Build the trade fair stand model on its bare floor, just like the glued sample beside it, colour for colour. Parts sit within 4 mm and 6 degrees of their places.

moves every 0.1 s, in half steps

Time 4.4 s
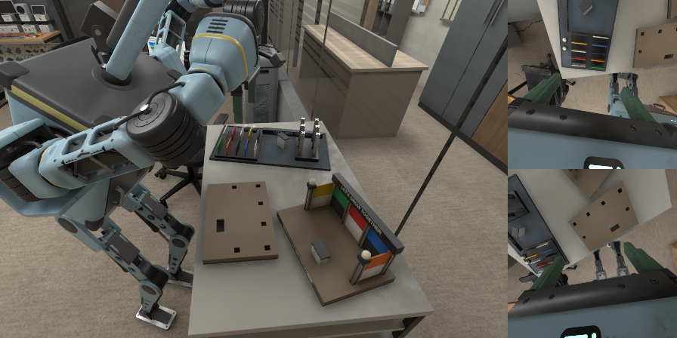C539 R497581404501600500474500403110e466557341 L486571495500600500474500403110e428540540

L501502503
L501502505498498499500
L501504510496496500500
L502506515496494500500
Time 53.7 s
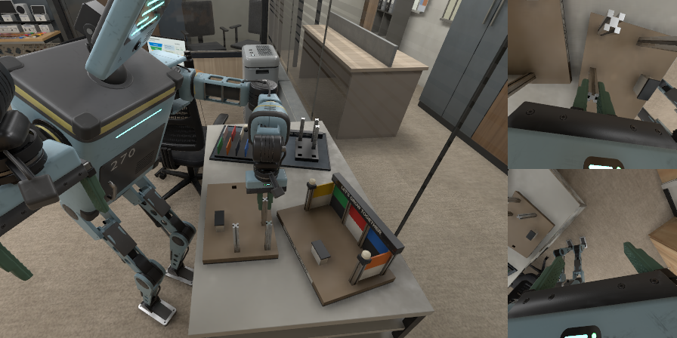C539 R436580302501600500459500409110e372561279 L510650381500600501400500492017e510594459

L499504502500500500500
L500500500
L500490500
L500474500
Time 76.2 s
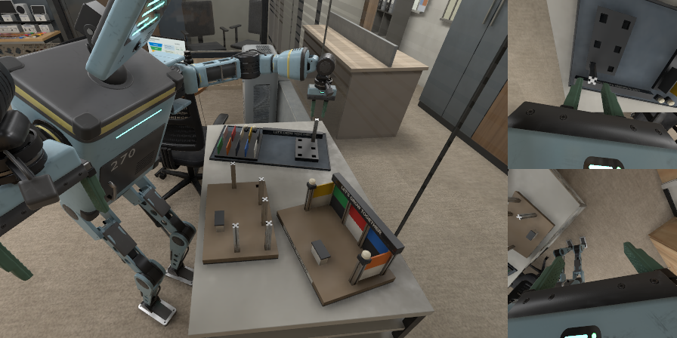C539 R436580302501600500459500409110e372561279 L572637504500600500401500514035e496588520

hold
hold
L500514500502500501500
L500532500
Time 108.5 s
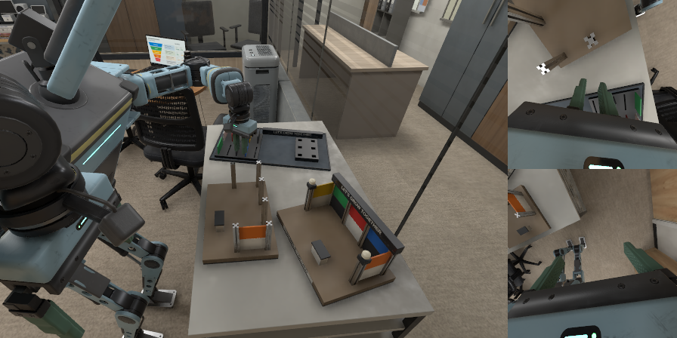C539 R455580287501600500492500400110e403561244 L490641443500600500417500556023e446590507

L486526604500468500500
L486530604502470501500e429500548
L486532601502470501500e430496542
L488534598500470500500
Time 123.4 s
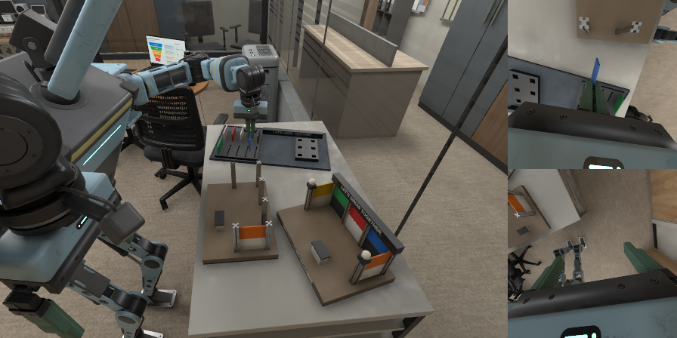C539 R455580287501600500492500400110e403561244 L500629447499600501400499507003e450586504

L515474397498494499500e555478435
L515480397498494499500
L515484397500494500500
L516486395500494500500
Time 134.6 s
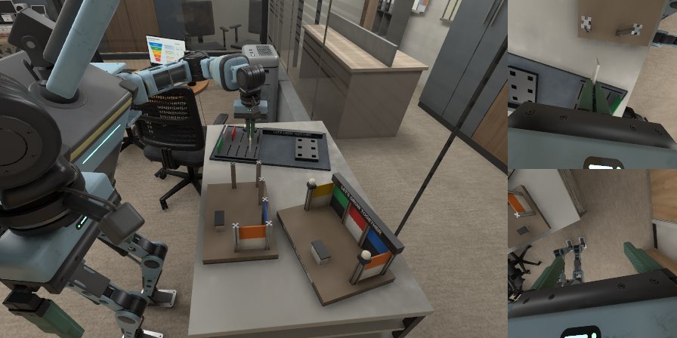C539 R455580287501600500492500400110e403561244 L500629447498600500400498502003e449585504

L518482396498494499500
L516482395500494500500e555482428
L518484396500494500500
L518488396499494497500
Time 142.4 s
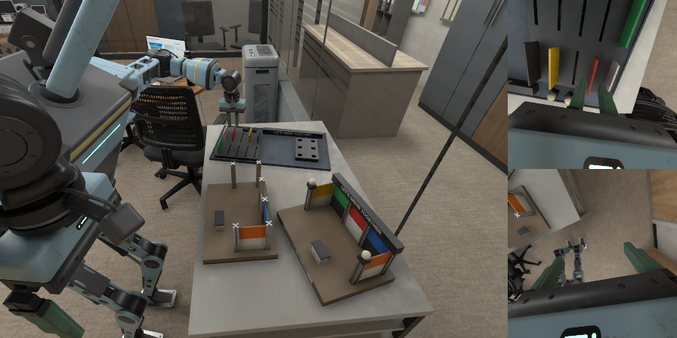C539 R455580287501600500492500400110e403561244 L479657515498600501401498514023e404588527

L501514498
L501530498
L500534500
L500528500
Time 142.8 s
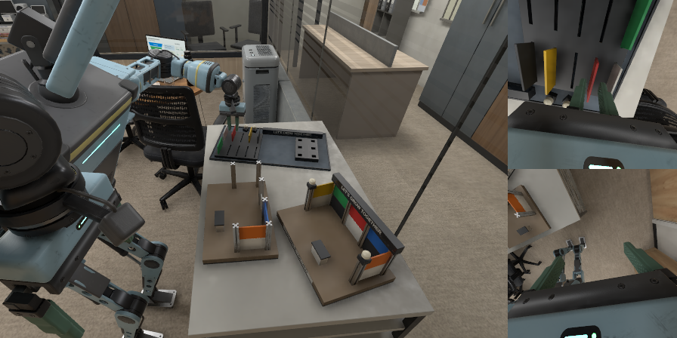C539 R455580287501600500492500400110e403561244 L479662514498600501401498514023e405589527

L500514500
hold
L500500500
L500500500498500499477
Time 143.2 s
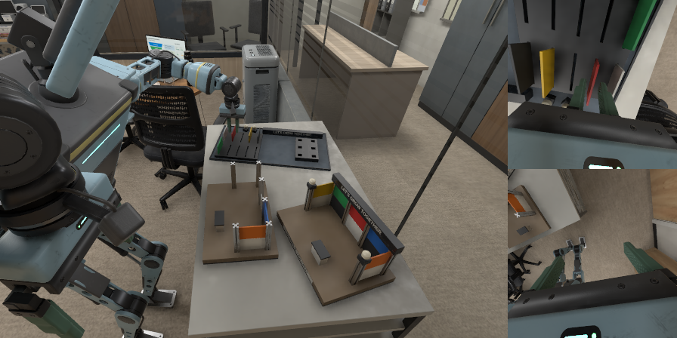C539 R455580287501600500492500400110e403561244 L479664514499600501401498514023e405589527

hold
L500500500500500500500
hold
hold
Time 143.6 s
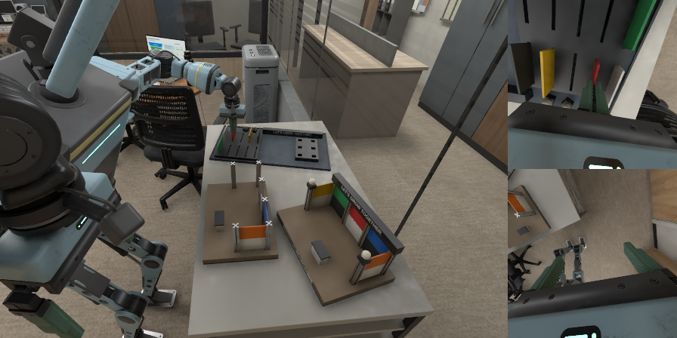C539 R455580287501600500492500400110e403561244 L479664514499600500401499514003e405589527

hold
L500484500
L499468497
L503456483
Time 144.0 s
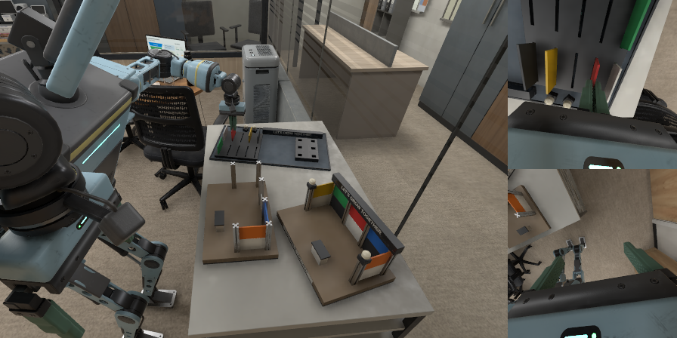C539 R455580287501600500492500400110e403561244 L479660514499600500401499514003e404589527

L508450463500498500500
L517448438500496500500
L522450417
L524454407499496502500
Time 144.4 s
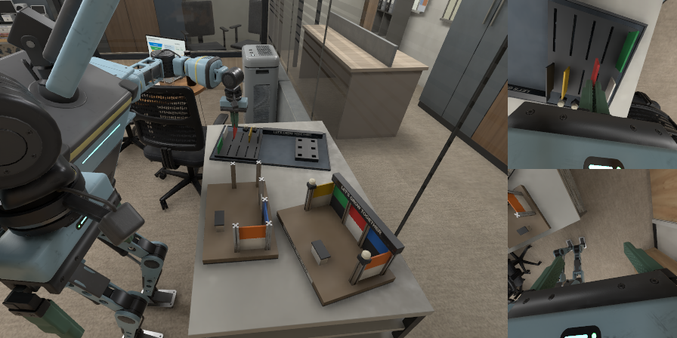C539 R455580287501600500492500400110e403561244 L483649499499600500401499512003e409589526

L524458402499494502500
L525462401500494500500
L525464401500496500500
L526466399500496500500e571498471
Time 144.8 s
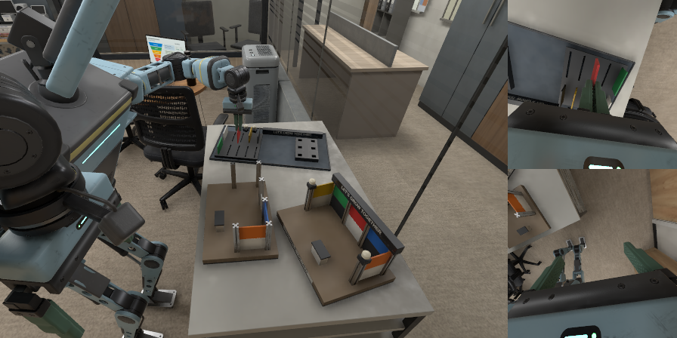C539 R455580287501600500492500400110e403561244 L488640478499600500400499508003e422590522

L526468399500494500500
L526470399500494500500
L527474397499494502500
L527474397497494501500
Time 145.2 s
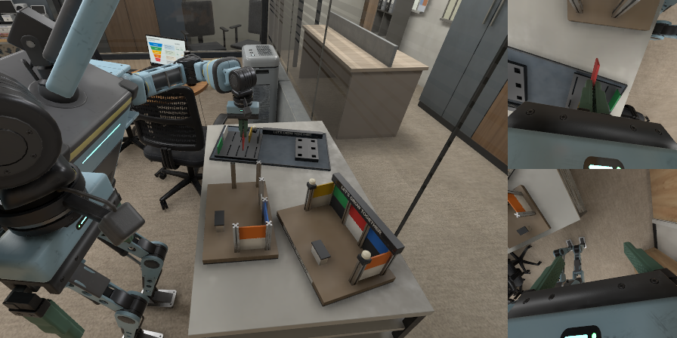C539 R455580287501600500492500400110e403561244 L494634456498600500400498503003e439590513

L527474397498494499500e575490438
L526474399e570486435
L525476396500496500500e567488428
L525480396500494500500
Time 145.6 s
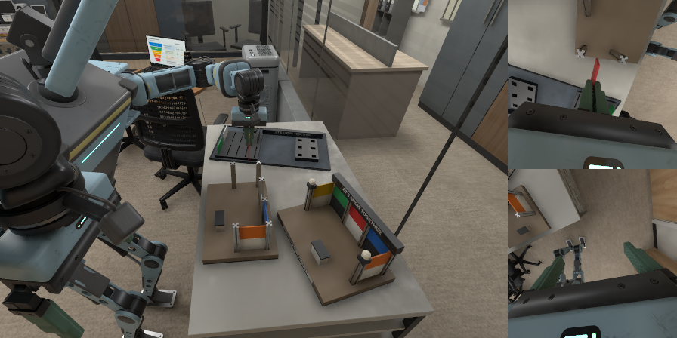C539 R455580287501600500492500400110e403561243 L499629433499600500400499499003e455588498

L528482395500494500500
L528484395500494500500
L527486397498494499500
L526490399499494497500e540486410
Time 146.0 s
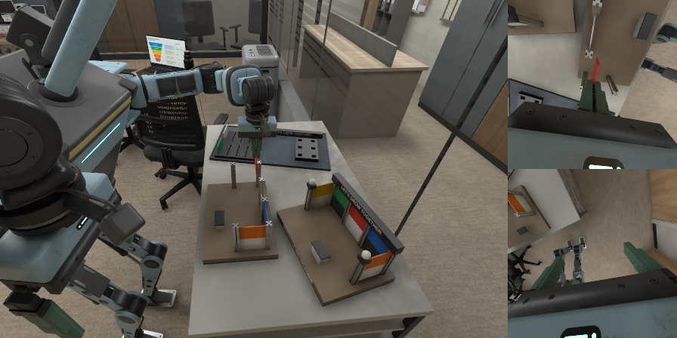C539 R455580287501600500492500400110e403561243 L505626411498600500400498495003e467586479

L526496403e534486409
L522504417500496500500e525494419
L517512433498496499500e517500438
L511518458
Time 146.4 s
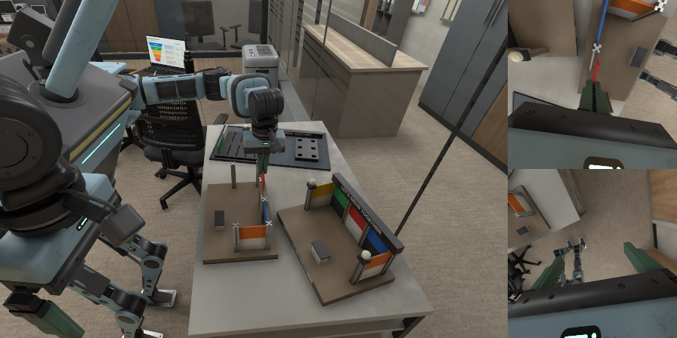C539 R455580287501600500492500400110e403561243 L509627394499600500400499492003e472585462

L506516478498498499500
L501512494
L500506500500500500500
hold
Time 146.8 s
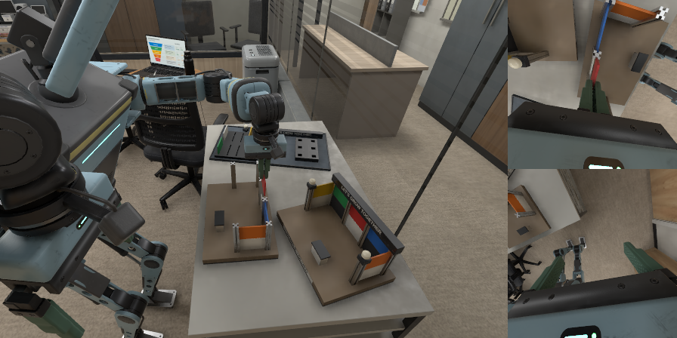C539 R455580287501600500492500400110e403561244 L509629392499600500400499492003e473586460

L500500500
hold
L500504500
L500510500
L500512500
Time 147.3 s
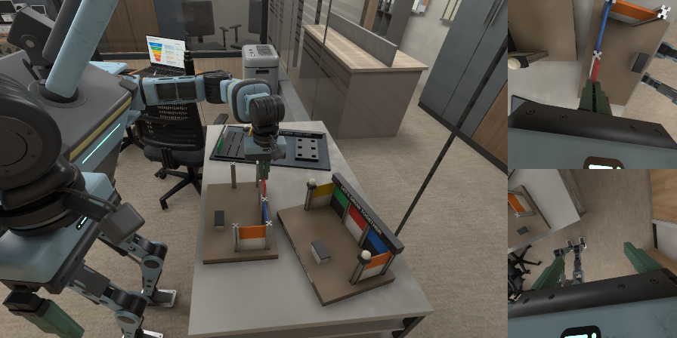C539 R455580287501600500492500400110e403561244 L509631392499600500400499492003e473587460

L502508501
L502506501
L500508500
L500510500
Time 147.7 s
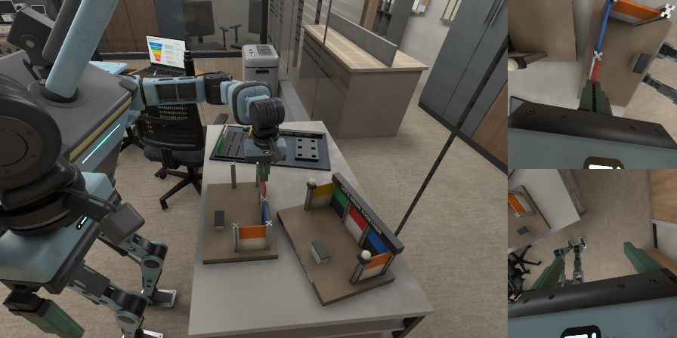C539 R455580287501600500492500400110e403561244 L509632392499600500400499492003e473588460

L500510500
hold
hold
hold
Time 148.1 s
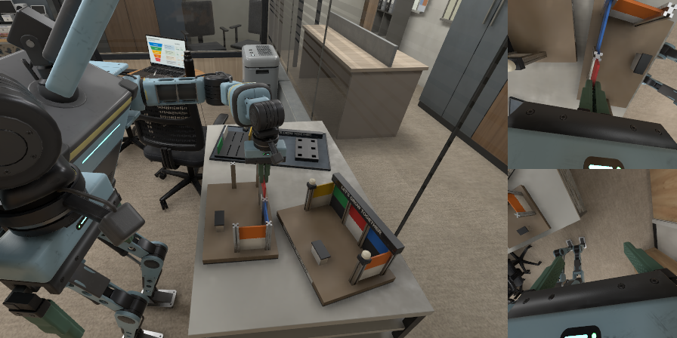C539 R455580287501600500492500400110e403561244 L509633392499600500400499492003e473588460

L500516500
L500536500
L500550500
L500552500
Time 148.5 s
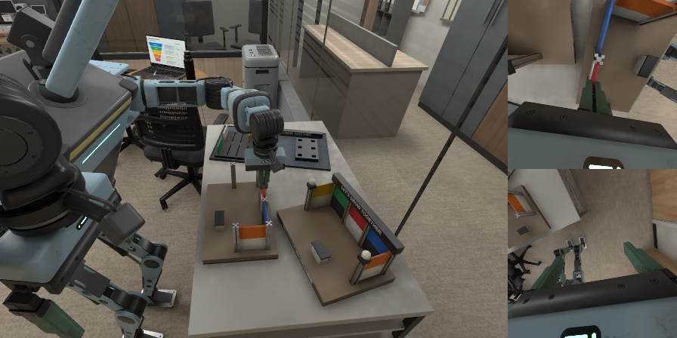C539 R455580287501600500492500400110e403561243 L509641392499600500400499492003e473592460

L500546500
L500532500
L500516500
hold
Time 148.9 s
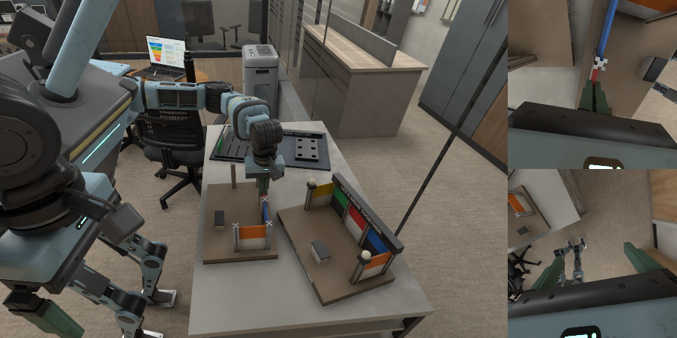C539 R455580287501600500492500400110e403561244 L509647392499600500400499492003e472596460

hold
L500502500500500500517
hold
hold
hold
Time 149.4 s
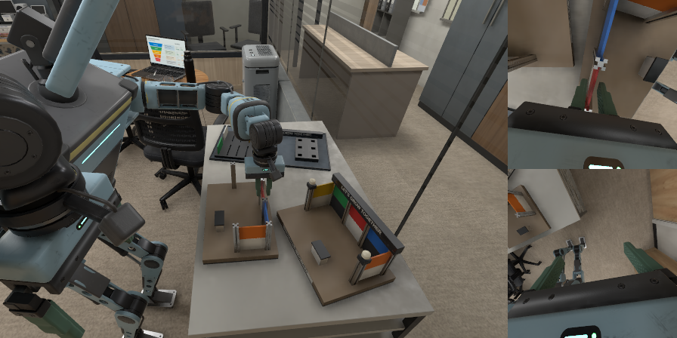C539 R455580287501600500492500400110e403561243 L509647392499600500400499492020e472596460

L500492500
L500476500
L498460511
L499450529500502500500e498472522
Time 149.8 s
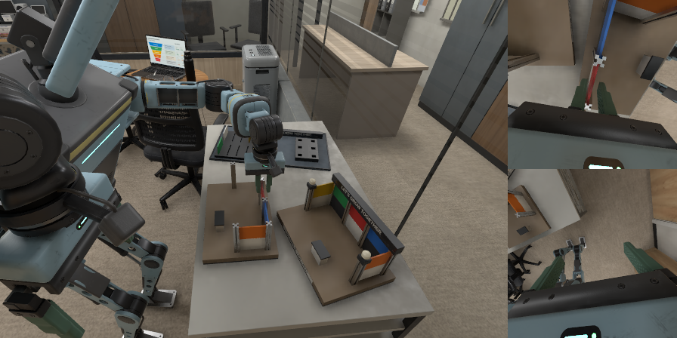C539 R455580287501600500492500400110e403561244 L509642393499600500400499492020e472594461

L499454556500504500503e491472546
L499466583500506500500e482480569
L499482602499506502500e474492582
L499492609499506502500e467498585
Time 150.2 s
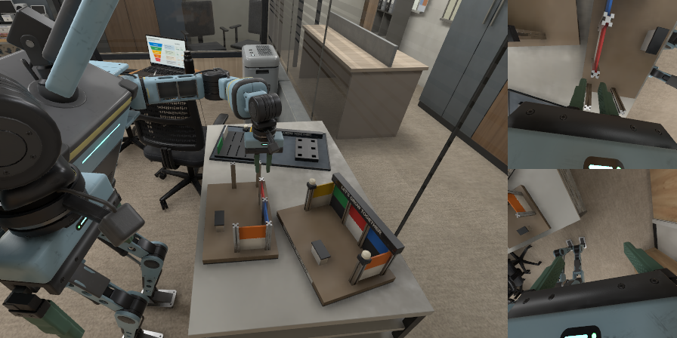C539 R455580287501600500492500400110e403561243 L509635410499600500400499495023e468589475

L498500611502506501500e463502581
L497504610502506501500e458502577
L498510608500506500500e453504574
L499514609500506500500e451504569
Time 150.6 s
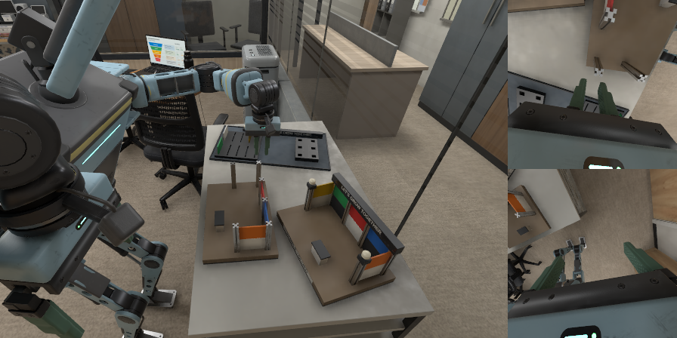C539 R455580287501600500491500400110e403561244 L509635430499600500400499499023e459590492

L499516609500506500500e450504563
L498518608502506501500e448504560
L499518609500506500500
L499522609500506500500
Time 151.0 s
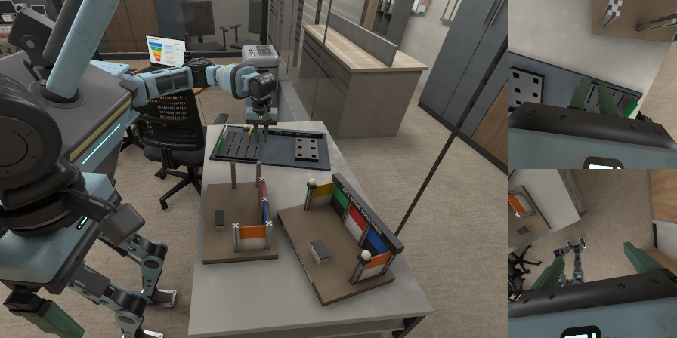C539 R455580287501600500492500400110e403561244 L509639457499600500400499505023e448591505

L499524609501506498500
L499526607503506499500
L499526607502504501500
L500528605500504500500
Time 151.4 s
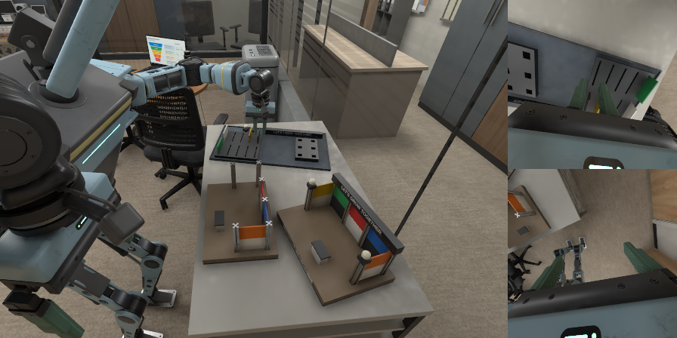C539 R455580287501600500492500400110e403561244 L509645480498600500400498509023e439592513

L500532605500506500500e469498521
L499534602501506498500
L500534589501504498500
L500534573500504500500
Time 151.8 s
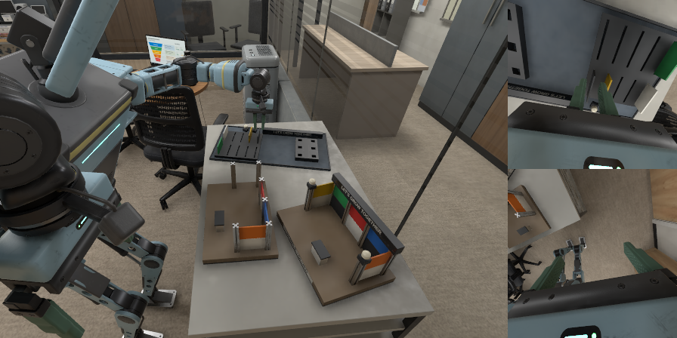C539 R455580287501600500492500400110e403561243 L508652502499600500401499513023e433593517

L501530552
L499524532501502498500
L500516516
hold
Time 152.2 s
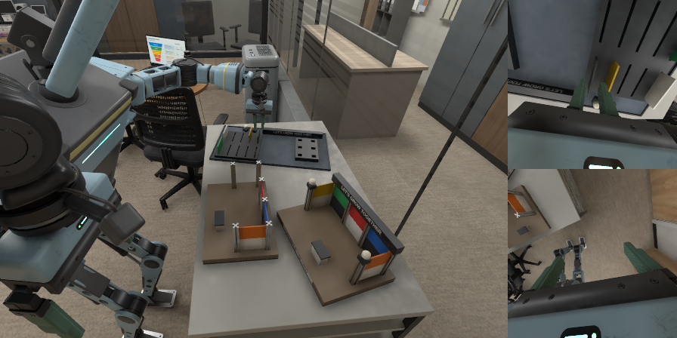C539 R455580287501600500492500400110e403561243 L508657510499600500401499515023e432594517

L500502500
hold
hold
L501516498
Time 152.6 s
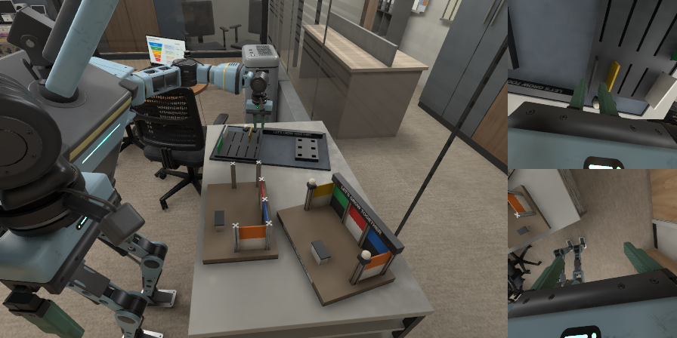C539 R455580287501600500492500400110e403561243 L508658510499600500401499515023e432595517

L499530497
L499534497501500503500
L500526500
L500516500500500500500
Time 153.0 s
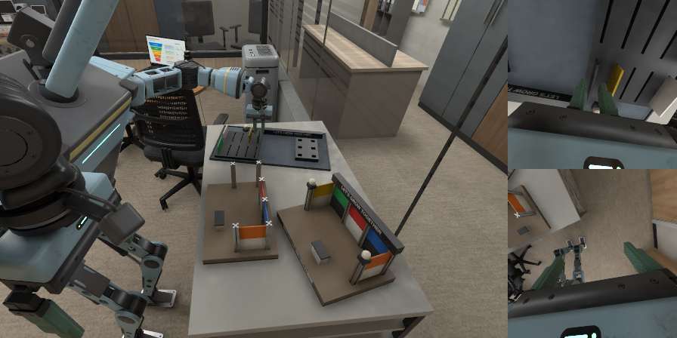C539 R455580287501600500492500400110e403561244 L508664510498600500401498515023e433597516

hold
hold
L500498500500500500477
hold
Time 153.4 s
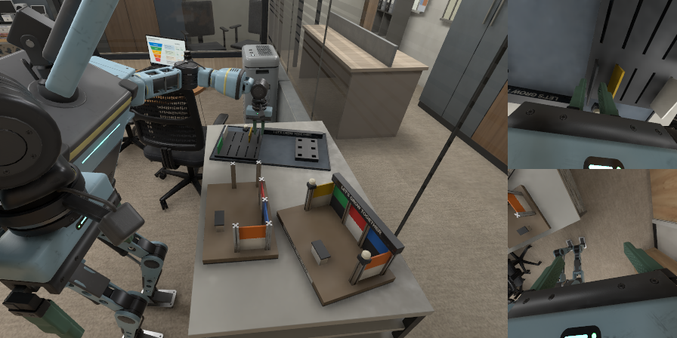C539 R455580287501600500492500400110e403561244 L508664510498600500401498515018e433597516

hold
hold
hold
hold
L500486500
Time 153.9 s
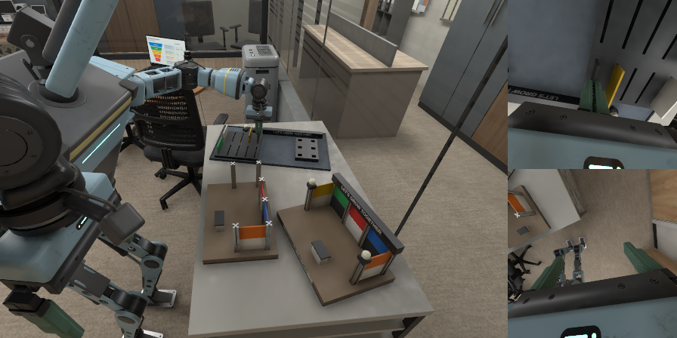C539 R455580287501600500492500400110e403561244 L508664510498600500401498515003e433597516

L501468498
L499454486
L498446468500498500500
L498442445500496500500
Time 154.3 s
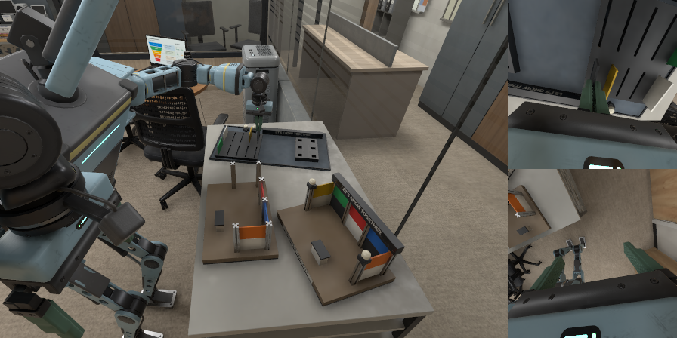C539 R455580287501600500492500400110e403561244 L508657508499600500401499514003e432594517

L499444425500494500500e512478496
L500448411500494500500e523482488
L500450407499494502500e523490486
L500456404499494502500e530490481
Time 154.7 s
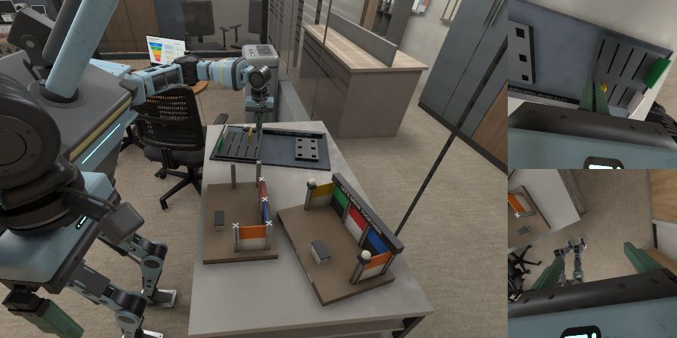C539 R455580287501600500492500400110e403561244 L508644489499600501400499510003e436591515

L498460403499494502500
L498460403500494500500
L499462401500492500500
L499466401499492502500
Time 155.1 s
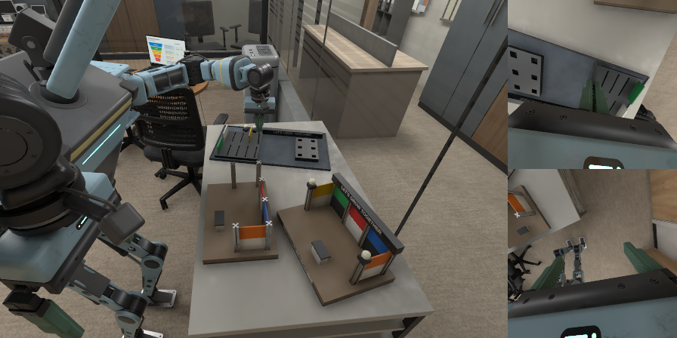C539 R455580287501600500492500400110e403561244 L508635468499600501400499504003e444589509

L500470400499494502500
L500472400498494499500
L500472400500494500500e547484449
L498474398500492500500e549482443
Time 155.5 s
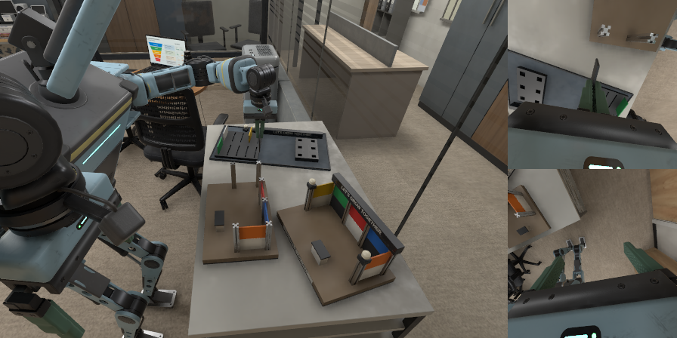C539 R455580287501600500492500400110e403561244 L508629446499600500400499499003e454587499

L499480397500492500500e545488441
L500488400498494499500e542494439
L500490407498494499500e536494440
L501502421500494500500e530498446
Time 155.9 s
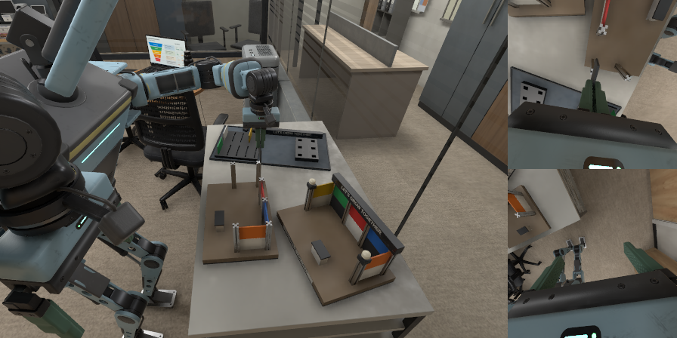C539 R455580287501600500492500400110e403560243 L508625424499600500400499494003e463585486

L499512439500496500500
L500518461
L500518481
L499512495
